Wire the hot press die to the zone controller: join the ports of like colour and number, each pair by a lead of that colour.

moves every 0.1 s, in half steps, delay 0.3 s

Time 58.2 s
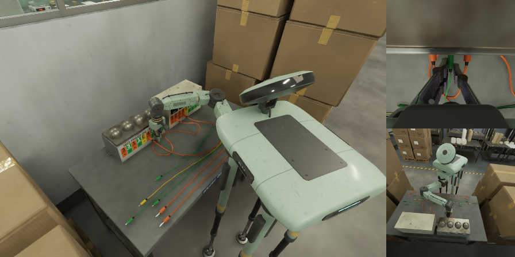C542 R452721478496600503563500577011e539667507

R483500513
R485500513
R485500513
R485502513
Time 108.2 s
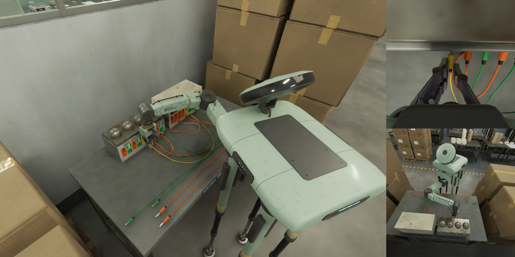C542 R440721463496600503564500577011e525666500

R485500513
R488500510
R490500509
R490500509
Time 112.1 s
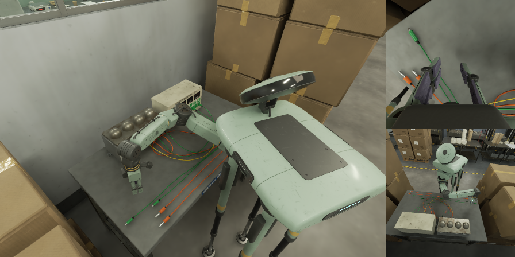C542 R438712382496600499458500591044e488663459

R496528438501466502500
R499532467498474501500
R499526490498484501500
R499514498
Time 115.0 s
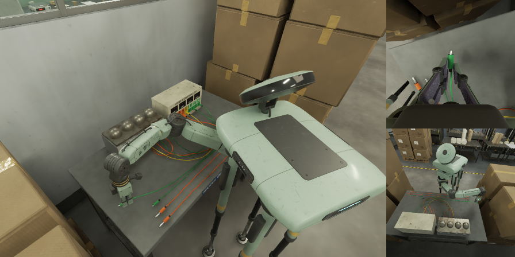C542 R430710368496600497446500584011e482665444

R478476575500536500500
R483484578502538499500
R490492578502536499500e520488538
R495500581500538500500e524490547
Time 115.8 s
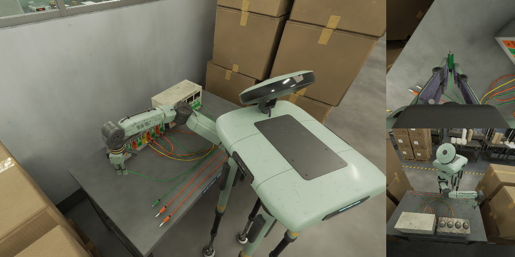C542 R421700400495600499499501600011e490658460

R520536582500536500500e538508560
R520540584500538500500e540512559
R518544582500538500500e539514553
R508548577499536498500e531516543
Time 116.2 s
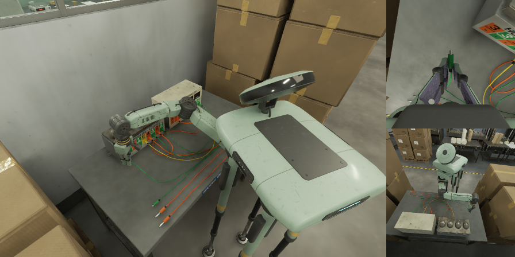C542 R423705418495600501526500597011e496659472

R495548568499534498500
R484542553502528499500
R480534533501518502500
R486518515501508502500
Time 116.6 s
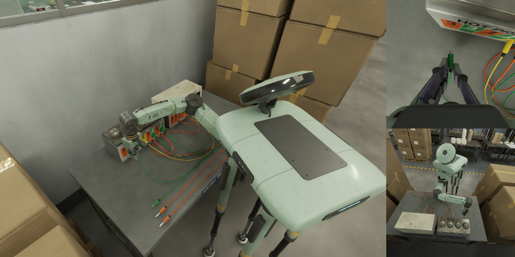C542 R426714435495600502551501586011e504662483

hold
hold
hold
R499498502
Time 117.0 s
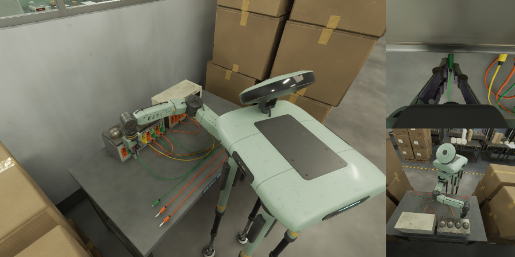C542 R423721443496600503563500577011e504666485

R493498506
R487498512
R484500515
R485500513
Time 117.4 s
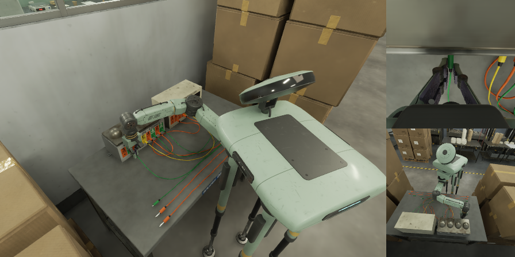C542 R423721443496600503563500577011e504666485

R485500513
R485498513
R485498513
hold
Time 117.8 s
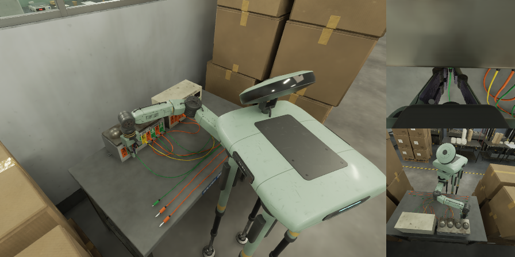C542 R420721445497600502563500578011e503667484

hold
hold
R497498505
R501498502
R502498499
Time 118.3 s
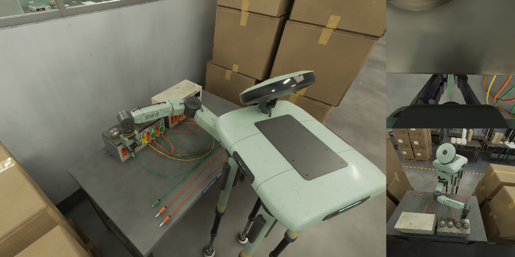C542 R419721446497600502563500578011e502667483

hold
hold
R502498499500502500512
hold
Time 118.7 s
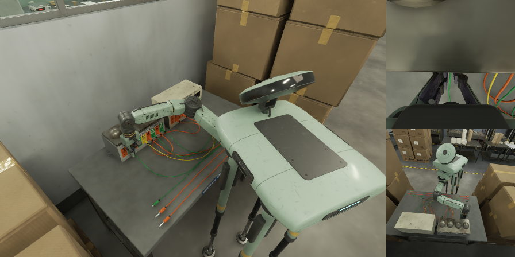C542 R420721446496600503563500578011e503667484

hold
hold
hold
hold
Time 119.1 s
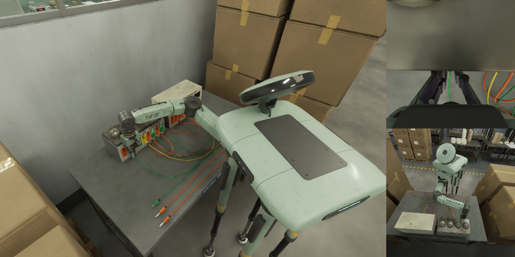C542 R420721446496600503564500577019e503667484

R500490500e501488496
R503472497500502500500
R522456498500510500500
R552452499500522500500
R581464512502528499521e561462538
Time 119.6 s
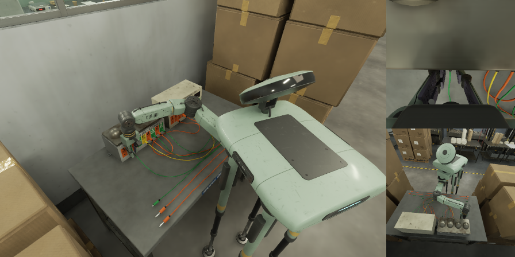C542 R420720446496600503564500577023e503666484

R595482526502528499500e578472552
R599496540500524500500e579508562
R603502545500524500500e585518563
R603502547500524500500e591508553
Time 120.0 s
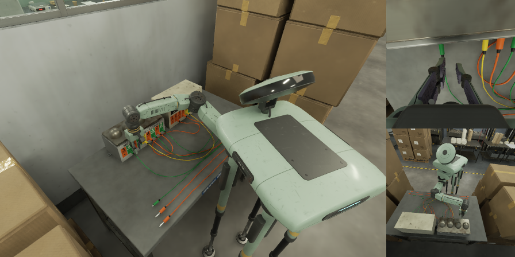C542 R430711446496600504573500568023e511659488

R601500545499524498500e596496543
R601502545499524498500e598496536
R603502545501522498500e603496530
R601502545501522498500e603500524
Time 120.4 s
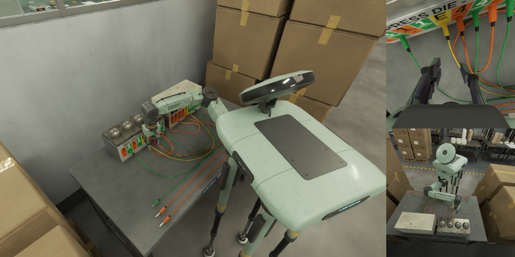C542 R451711455495600505584501554044e529660500

R603502547499524498500e612502519
R603502545499524498500
R603502547501524498500
R603502545501524498500
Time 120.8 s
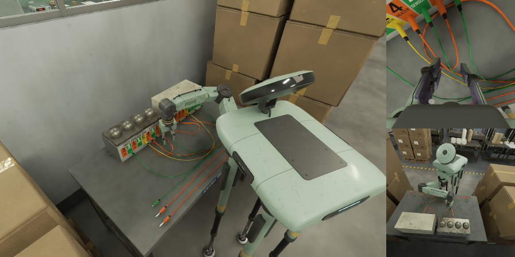C542 R472711464496600507592501539044e551659507

R601502545499522498500e619506486
R603502547499524498500e628498473
R603500545502524499500e625504465
R600500543502522499500e616518462
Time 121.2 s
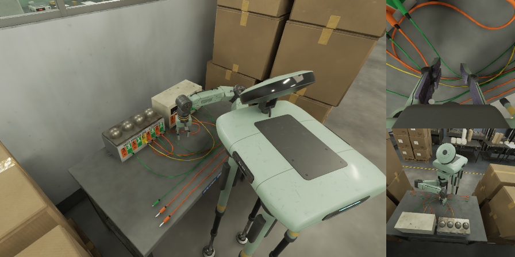C542 R493711474498600508597501523044e575661509

R601502545499522498500e612526457
R603502547499524498500
R600500543501524498500e604512434
R600502543501524498500e598504423
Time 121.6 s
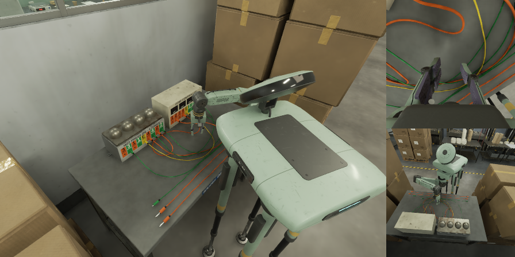C542 R514711484498600509600501506044e601663503

R601502545501522498500e592488408
R603500547501522498500e582496409
R601500545501524498500e571506415
R596508543502526499500e559492410
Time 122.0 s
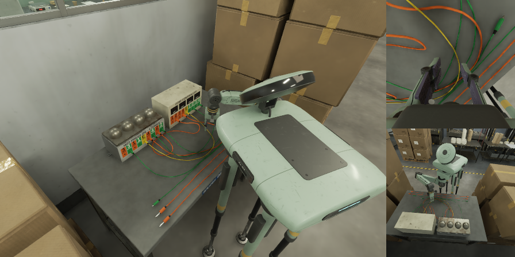C542 R536712493501600509599500489044e624667489

R594520543502528499500e548492415
R575528534501528498500
R544534521499522498500
R515526510502514499500
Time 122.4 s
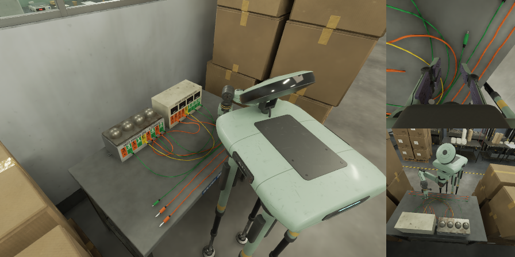C542 R557713503502600509596500472044e640667470

R503514503502506499500
hold
hold
hold
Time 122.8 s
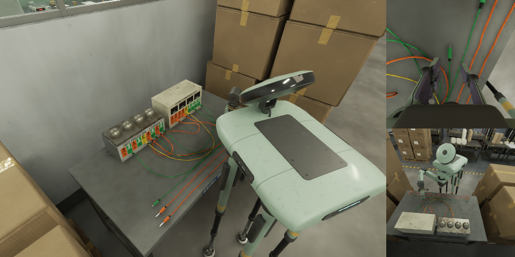C542 R568719508504600509590500457044e645669462

R500510500500500500479
R499524502
R497542505
R500552506
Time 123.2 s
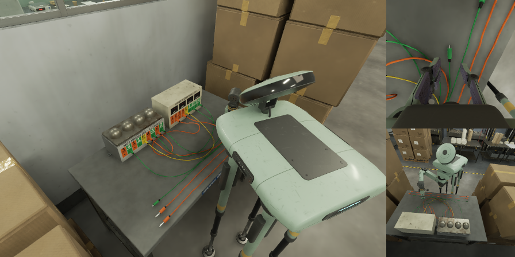C542 R568719508505599509590500456044e645669462

R499548504
R501532502500500500475e501510502
R501518502
hold
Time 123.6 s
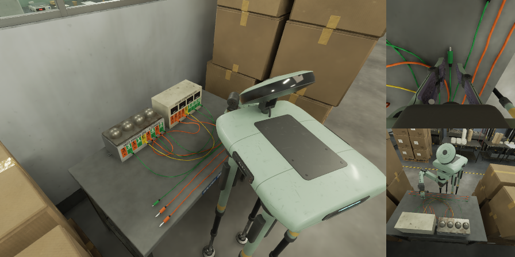C542 R568728509505600509590500456023e646673464

R500502500
hold
hold
R499480498500498500500
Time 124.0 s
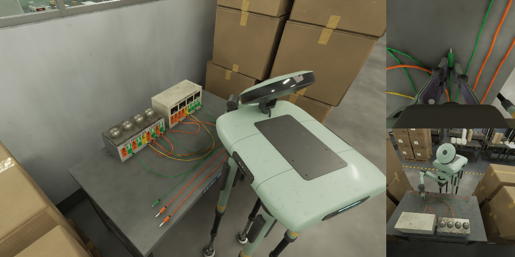C542 R568732510505599509590500456012e646674464

R498458499500496500500
R493434504500484500500
R486424515500472500500
R474442531500466500500e478478531
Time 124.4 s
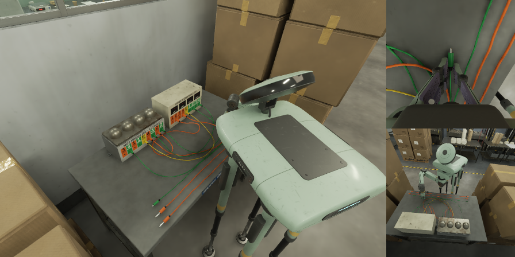C542 R568729509505599509590500457011e646674464

R463468544500464500500e469488549
R455484551500460500500e463498559
R453490551500460500500e463506559
R453492551500462500500e462504555
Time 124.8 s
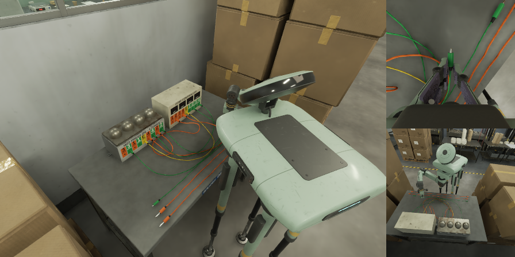C542 R564716514503599510597500476011e643670467

R451496554502462499500e459506554
R453498553502462501500e458510550
R453498551502460501500e459508545
R453500551501460502500e459508543
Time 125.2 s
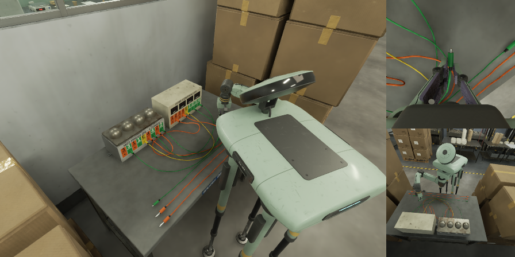C542 R553714525500600509600500504011e635670479

R453500553502462499500
R453500553502462499500
R453502551501462502500
R453504551501462502500
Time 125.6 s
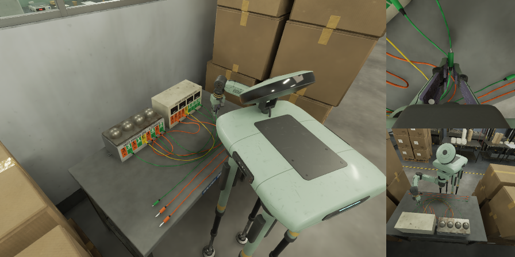C542 R543714536497600509595500533011e625671490

R451506552502462499500e448508536
R447514555502462499500e444506535
R445524556502462501500e443512533
R457530544502472501500
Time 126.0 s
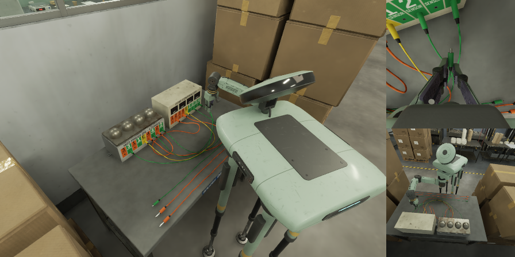C542 R533714547494600507582501558011e615674499

R467528530502482501500
R484516515502492499500
R495506504
hold
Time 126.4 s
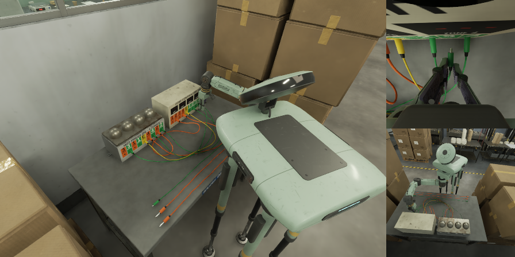C542 R523719557493600506566500575011e603676505

hold
R497500503
R492500507501500502500
R485500513504500507500
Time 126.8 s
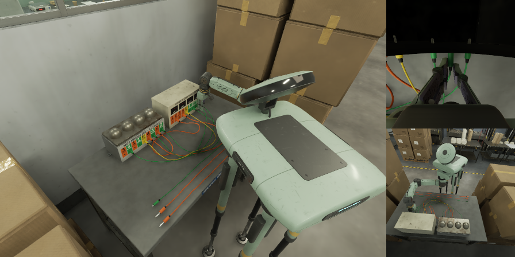C542 R521721558493599507564500577011e601678507

R482500516507500510500
R485502513507500508500
R485500513507500508500
R485498513
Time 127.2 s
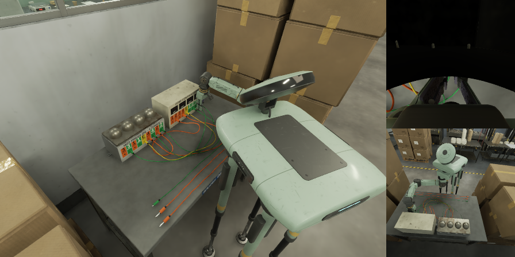C542 R519721560490599508564500577011e600678507

R486498515
hold
hold
R490498509
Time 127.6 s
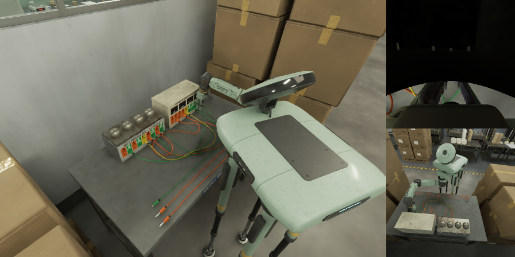C542 R518721561487599509563501577011e600680507

hold
hold
R497498503
R501498498
R503498497
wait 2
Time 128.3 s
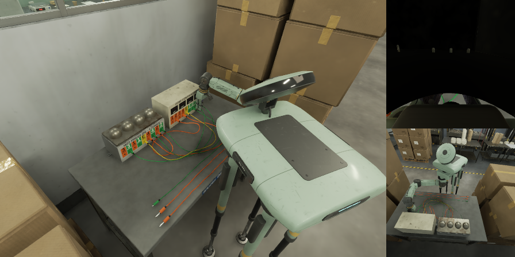C542 R518721561487599510564501577011e600680507

R500500500
hold
hold
hold
R502500499500500500511
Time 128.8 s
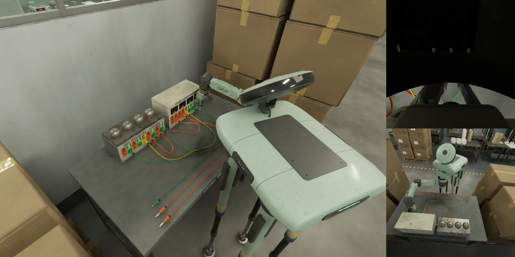C542 R518721561486598511564500577011e601680507

hold
hold
hold
hold
hold
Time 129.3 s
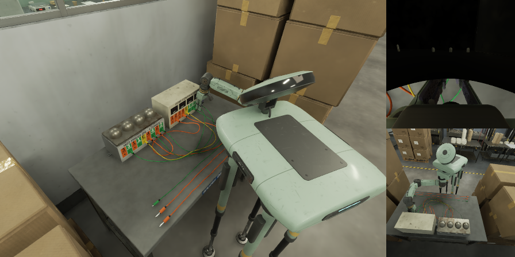C542 R518721561486598511564500577020e602681507

R501492498
R507474494500502500500
R517458489499508498500
R534454480499522498500
R548462471499534498522
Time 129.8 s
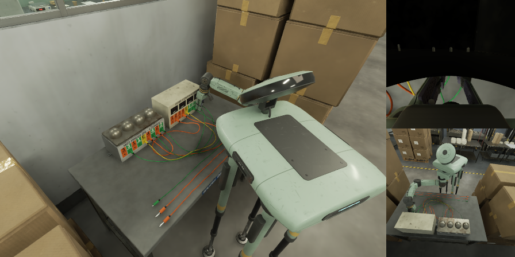C542 R518720560486598511564501577022e602680507

R560478470498538499500e549478469
R567492472498538499500
R569500473498538499500
R569500473498538499500
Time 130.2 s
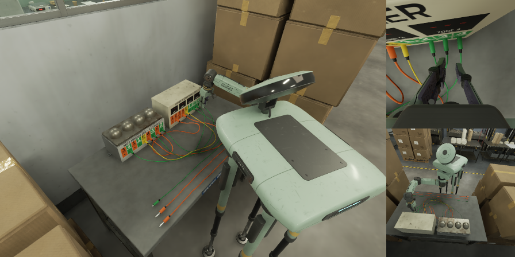C542 R526711556489598514577500564025e607676504

R569500473498536499500
R573502472498538499500e550492458
R571502473498538499500e548492457
R571502473498538499500e545492455
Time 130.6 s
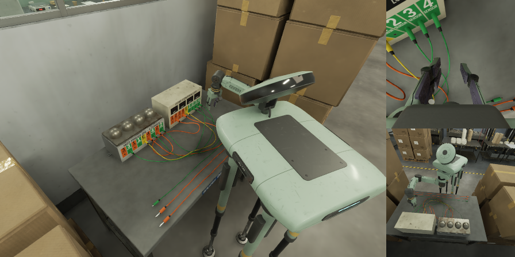C542 R541711550494599515591500541044e618674496

R571502473496538499500e543494454
R570500475496538501500
R569500473498538501500
R571500473498538499500
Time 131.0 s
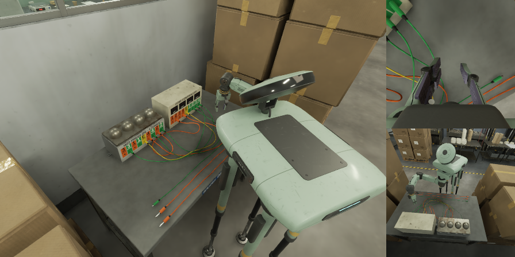C542 R557711544498599515599500514044e629673487

R571502473498538499500
R571502473498538499500e533496449
R571500473496538501500e530476439
R569500473496538501500e524460434
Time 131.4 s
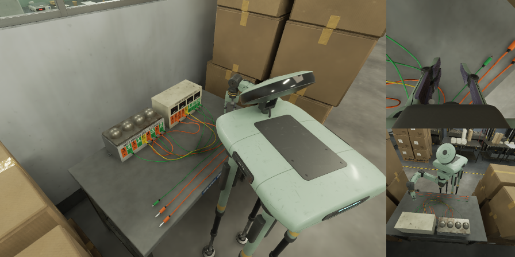C542 R572711539502599513599500485044e638673477

R569502473498538501500e523472437
R564508475498538501500e520490448
R557518481498538501500
R542528488498534501500
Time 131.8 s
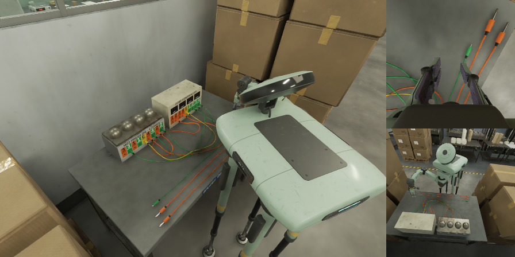C542 R587712533505599510591500458044e644669464

R523532493498526501500
R510528497498516501500
R502516501499508498500
R501504502
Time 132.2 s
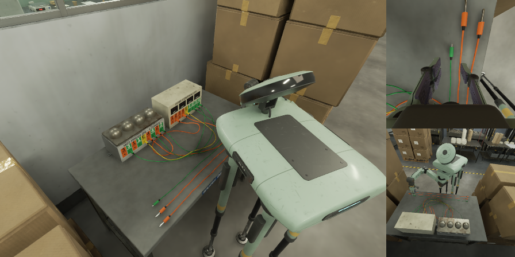C542 R597716530506599508577500436044e648669455

R500498500500500500500
hold
R500504500500500500479
R499514502500498500500
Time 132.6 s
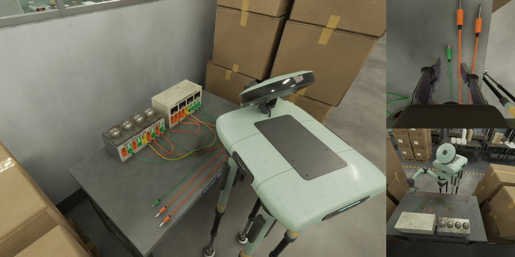C542 R598719530507599507573499432044e649670455

R499530504
R500546506501496502500e504520501
R502554506e504522501
R501544504
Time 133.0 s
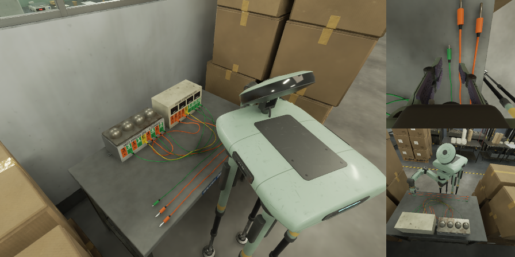C542 R598721530507600507574500433033e649670455

R501530502500500500477
R500514500
hold
hold
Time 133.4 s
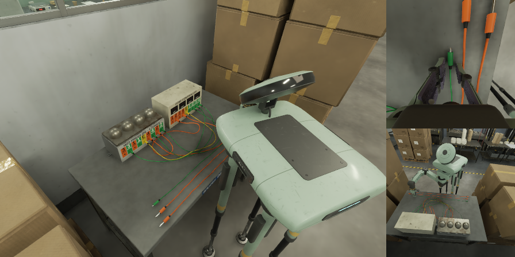C542 R598731531506600507575500434023e650675455

hold
hold
R500480500500498500500
R498458499500494500500
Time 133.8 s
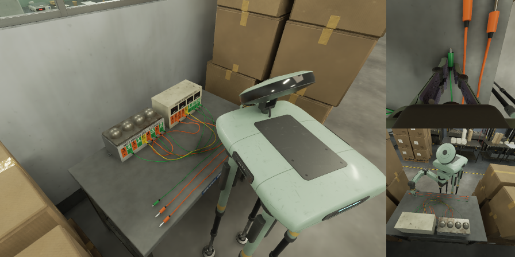C542 R598732531506600507575500434012e650676455

R490436503500484500500
R479430508500474500500e487468514
R458446519500466500500e480472533
R440468528500462500500e473484552
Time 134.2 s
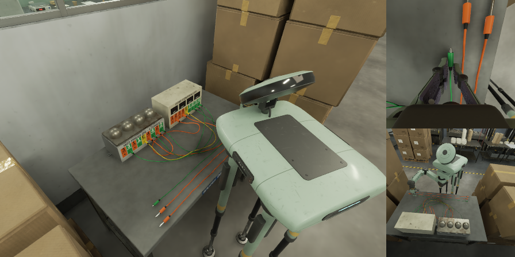C542 R598726531506600508577500436011e650675455

R427486536500462500500e469496563
R422492540500462500500e463496567
R423496537500462500500
R423496535500462500500
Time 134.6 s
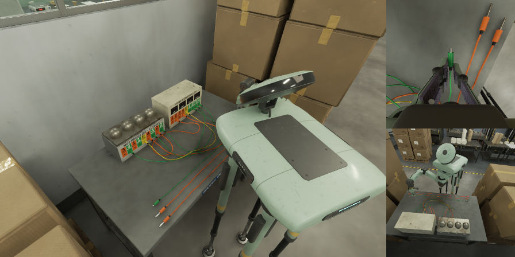C542 R588716535504600509590500457011e646669461

R420494534502462501500
R420494532502462501500
R422496525500462500500e453498553
R421498521500462500500e452496550
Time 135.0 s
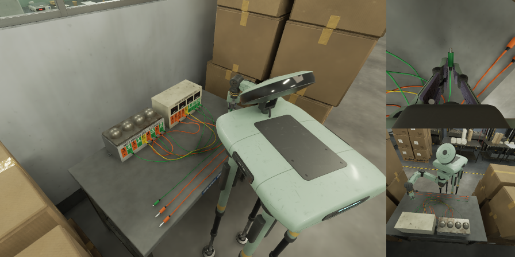C542 R571715543502600509599500484011e637669476

R420496513502462499500
R421496507502462501500
R423498500501462502500
R421500494500462500500e458502533
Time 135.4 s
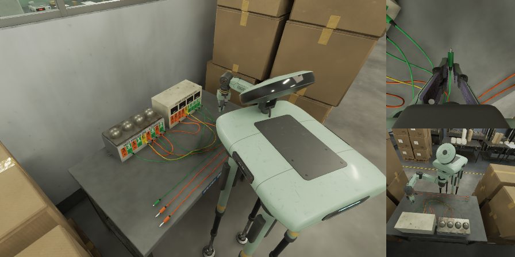C542 R554714548499600509599500512011e627669487

R421500486500464500500e455498532
R419500480500462500500e455500530
R420504478501462502500e455506530
R422508477501464502500e454506528
